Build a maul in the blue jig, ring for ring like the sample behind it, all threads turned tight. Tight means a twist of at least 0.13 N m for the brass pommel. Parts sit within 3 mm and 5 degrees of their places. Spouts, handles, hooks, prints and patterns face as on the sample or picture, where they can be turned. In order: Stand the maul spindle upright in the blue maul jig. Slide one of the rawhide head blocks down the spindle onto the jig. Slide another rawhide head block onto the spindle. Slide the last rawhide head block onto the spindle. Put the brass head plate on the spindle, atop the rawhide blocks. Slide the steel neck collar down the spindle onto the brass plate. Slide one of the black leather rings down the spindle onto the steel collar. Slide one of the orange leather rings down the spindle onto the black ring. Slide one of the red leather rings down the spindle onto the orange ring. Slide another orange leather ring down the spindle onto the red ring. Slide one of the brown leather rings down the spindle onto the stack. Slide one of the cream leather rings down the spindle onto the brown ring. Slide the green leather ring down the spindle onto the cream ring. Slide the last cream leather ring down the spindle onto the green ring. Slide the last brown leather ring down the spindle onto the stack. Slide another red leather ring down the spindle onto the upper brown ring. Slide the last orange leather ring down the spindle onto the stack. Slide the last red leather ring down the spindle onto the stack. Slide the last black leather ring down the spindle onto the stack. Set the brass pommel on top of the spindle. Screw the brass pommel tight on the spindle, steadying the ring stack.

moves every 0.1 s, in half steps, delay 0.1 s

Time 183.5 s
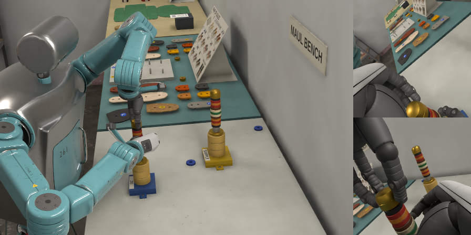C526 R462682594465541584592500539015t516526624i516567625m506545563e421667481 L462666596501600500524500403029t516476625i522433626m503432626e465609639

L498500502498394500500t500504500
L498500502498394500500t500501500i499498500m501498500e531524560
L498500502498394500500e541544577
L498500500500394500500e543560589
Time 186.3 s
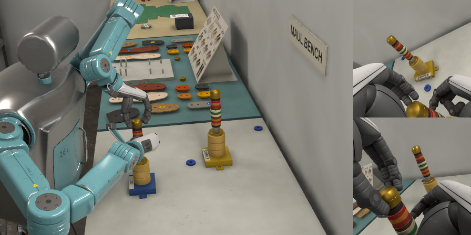C526 R462682594464541584592500539015t516526624i516567625m506545563e421667481 L462666595500600500426500433038t515480625i521427626m504427626e455596645

L500502502502394500500e473496453
L501502504502394500500e417462443
L500496500498418498500e412460450
L500496498498460498500
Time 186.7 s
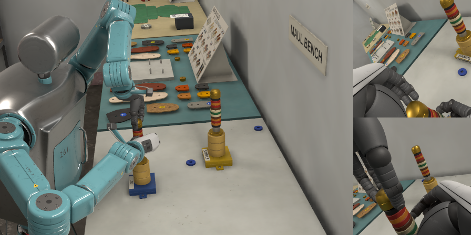C526 R462683594464541584592500539015t516526624i516567625m506545563e421667481 L462667596500600502496502400038t515480625i521427626m504427626e447594634

hold
hold
hold
hold
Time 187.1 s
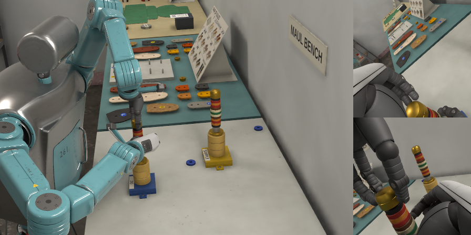C526 R462683594464541584592500539015t516526624i516567625m506545563e421667481 L462666596501600501514500401038t515480625i521427626m504427626e442592631

L500504500t500495500i500505500m500504500
L500508500t500493500i500507500m500506500
Rt500517495i502485496 Li500508500m500506500
Lt500494499i500508499m500506499
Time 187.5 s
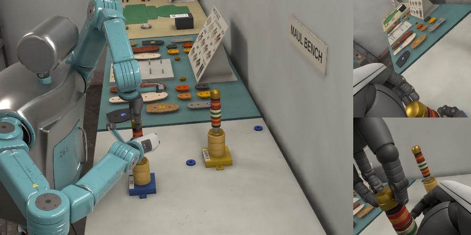C526 R462682594464541584592500539015t516526624i516567625m506545563e421667481 L462667596501600501513501401031t516476625i521431626m504430626e442592631

Lt499500499i500503499m500506499
Lt500494498i500506498m500502499
Lt501483496i499511497m500504498
L500500500500506500500t502474492i499516495m500506497
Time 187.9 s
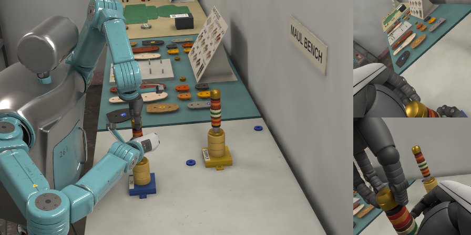C526 R462682594464541584592500539015t515526624i516568625m506545563e421667481 L462667596501600501513501401027t515476625i521435626m504435626e442592631

L500500500500542500500t502472491i499518494m500508497e519502521
L500500500500584500500e551514543
L500500498500604502500e570526555
L500498498500606500500e552520553
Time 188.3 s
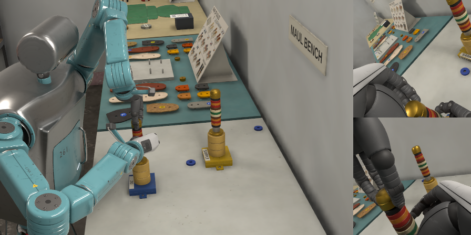C526 R462682594464541584592500539015t515526624i516568625m506545563e421667481 L462667596501600501483501402023t516473624i521436626m504435625e447593635

L500500498500606500500
L498500498500606500500e531510560
L498498498500606500500
L498498500500606500500
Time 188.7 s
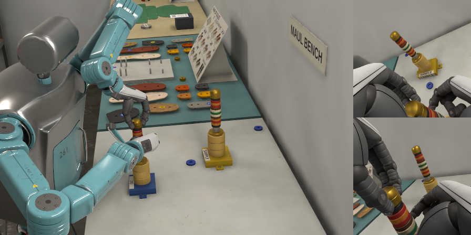C526 R462682594464541584592500539015t515527624i516568625m506545563e421667481 L462667595501600500418501443023t516473624i521436626m504435625e456596647

L498500500502606500500
L498500500502606500500e532536598
Rt503517495 L498498500500606502500
L498498502500606502500
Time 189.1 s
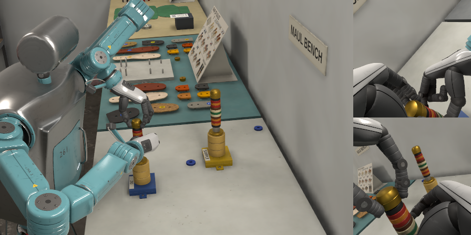C526 R462682594464541584592500539015t515527624i516568625m506545563e421667481 L462667595501600500402501518023t516473624i521436626m504434625e463602665

L498500502500606500500
L498500502502606500500e518574582
L498498502502604502500
L500498502500602502500
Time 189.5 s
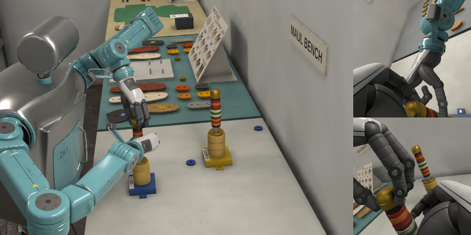C526 R462683594464541584592500539015t516527624i516568625m506545563e421667481 L461667595501600501443500582023t516473624i521436626m504434625e469617685

L500498502500602500500
L500498502500602500500
L500498502502602500500
L500498502502606500500e531542447
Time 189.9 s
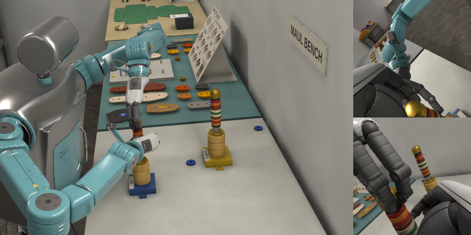C526 R462682594465541584592500539014t516527624i516568625m506545563e421667481 L461667595500600500514500599023t516473624i521436626m504434625e474632689

L500498502500608500500
L500498502500608500500
L502498500500608498500e521516406
L502498500502608498500e511494406
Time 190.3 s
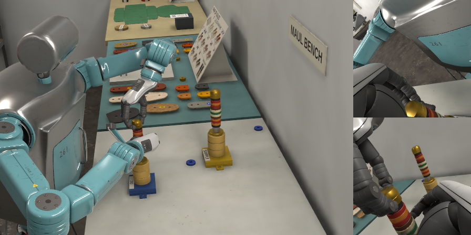C526 R462682594464541584592500539014t516527624i516568625m506545563e421667481 L461667596500600500579500561023t516473624i521436626m504434625e480641675

L500498500502606498500
L500498500502606498500e497484406
L502498500502606498500e486456419
L502498500502608498500e472414431
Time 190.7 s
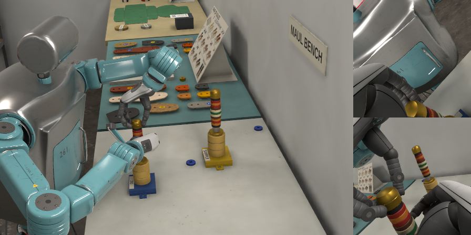C526 R462683594464541584592500539015t516526624i516568625m506545563e421667481 L462668596500600500599500487023t516473624i521436626m504434625e482641655

Re500502500 L500498500501608496500e454380444
L502498500501606496500e438372448
L502498500502606498500e435394457
L502498500500604498500e447426469
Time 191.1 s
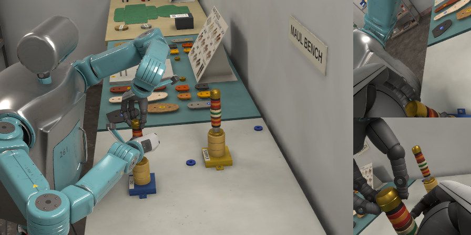C526 R462682594464541584592500539015t516526624i516567625m506545563e421667481 L462668596500600500561500420023t516473624i521436626m504434625e473620643

L502498500500572498500
L502498502502530498500e487484494
L502498502
L500496500499500496500
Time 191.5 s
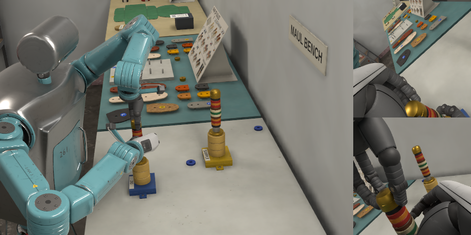C526 R462683594464541584592500539015t516526624i516567625m506545563e421667481 L462668596499600500514501401023t516473624i521436626m504434625e466611638

Lt501478493i499515495m501507497
L502496502t500491498i499507498m500503499
L502496502497498496500t500501500i500499500m500499500
L502496502t500501500
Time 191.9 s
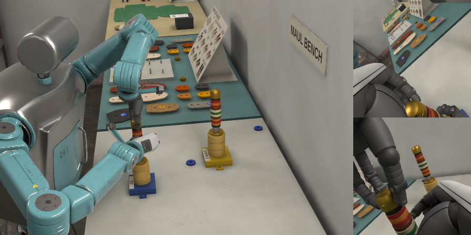C526 R462682594464541584592500539015t516526624i516567625m506545563e421667481 L462668595500600500513500401023t516473624i521436626m504434625e466610638

L500496502499496496500t500501500i500499500m500498500
L500498502500466498500t500501500i500498500m500498500
L500500502498424500500t500504500i500495500m500496500e504498514
L500500502498400500500t499505500i500492500m500495500
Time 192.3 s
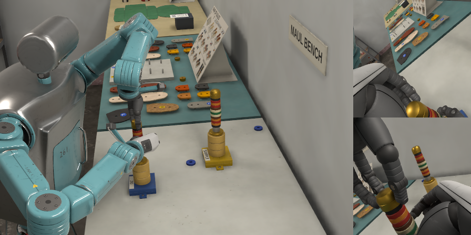C526 R462682594464541584592500539015t516526624i516567625m506545563e421667481 L462667596502600499518499402028t516476625i521433626m504432625e466610639

Rt500517495 L500500502498394500500t499504500i500495500
L498500502498394500500t499501500e531526560
L498500502498394502500e539542575
L498500502498394502500e537548586
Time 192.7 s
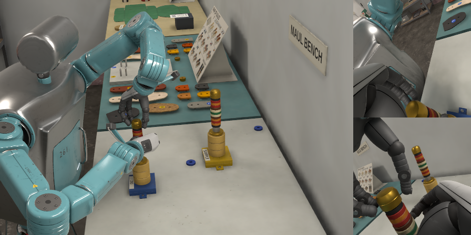C526 R462682594465541584592500539015t516526624i516567625m506545563e421667481 L462667596502600499578498438038t515480625i522427626m504427625e470612648

L498500500498394502500e531556592
L498500500498394500500e522554594
L500500500500394500500
L498498500498394502500
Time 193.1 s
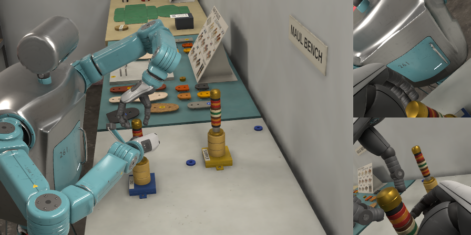C526 R462683594464541584592500539015t515526624i516567625m506545563e421667481 L462667596502600499598498521038t515480625i522427626m504427625e476623667

L498498498498394502500e464470586
L498500498498394502500
L500500498498394500500e438434559
L500500498498394500500
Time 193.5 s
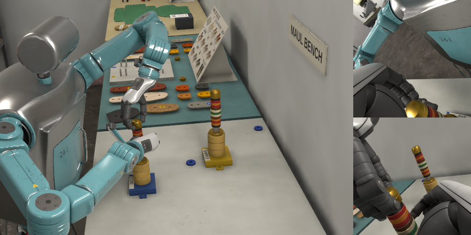C526 R462682594464541584592500539015t515526624i516567625m506545563e421667481 L461667596502600500554499584038t515480625i522427626m504427625e470618685

L499498496496398501500e409398511
L499500496496410501500
L500498498498426500500e413414470
Rt503517495 L500498500498434502500e450452473
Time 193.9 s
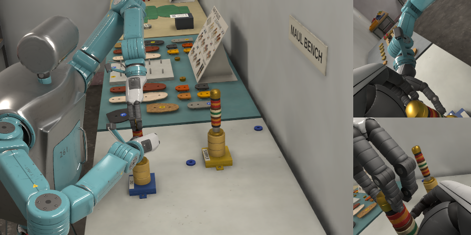C526 R462682594464540584592500539015t515526624i516567625m506545563e421667481 L461667595502600500485501599038t515480625i522427626m504427625e451598688

L500500500498432502500e480476477
L502500498498424500500e491482467
L503500495498418500500e493480451
L504500497498408500500e502484433
